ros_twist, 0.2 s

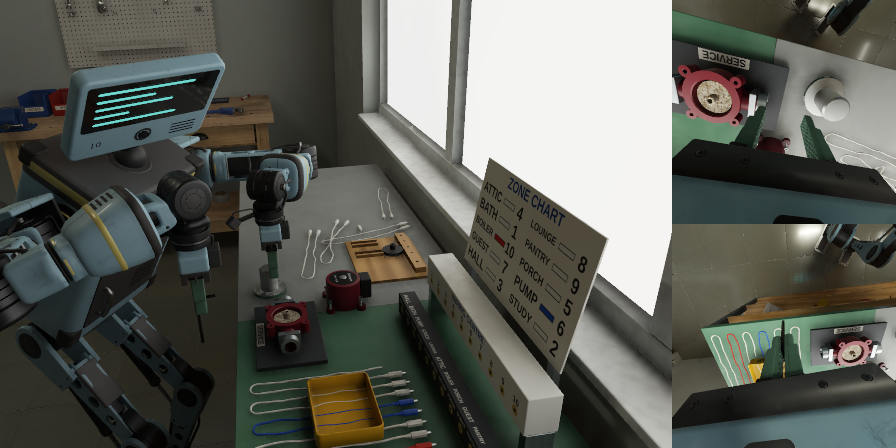R 468 -274 225, -1 0 -100, -57 82 0, 4. L 434 71 118, 0 0 -100, -47 88 0, 50. Base. Camera 992 -971 737, -32 86 -40, 94 34 -4

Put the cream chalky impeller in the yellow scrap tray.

right_twist: {linear: {x: 0.000, y: 0.000, z: 0.000}, angular: {x: 0.00, y: 0.00, z: 0.00}}
right_gripper: {position: 0.000}
left_twist: {linear: {x: 0.155, y: -0.199, z: 0.036}, angular: {x: 0.00, y: 0.00, z: 0.00}}
left_gripper: {position: 0.032}
cmd_vel: {linear: {x: 0.000, y: 0.000}, angular: {z: 0.00}}
